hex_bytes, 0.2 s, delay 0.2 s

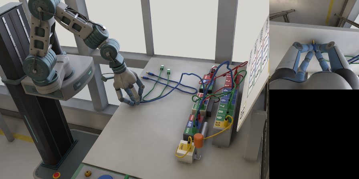R -90 752 950, 26 96 -8, 86 -20 47, 17, tips 0 -18 158, 19 0 158, 0 18 157, -18 0 157. Base. Camera 1634, -7 59 81, 99 12 0

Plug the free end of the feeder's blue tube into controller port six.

8047FC7FF81D803813E668008008007EA8007F2800800800800800800800800800
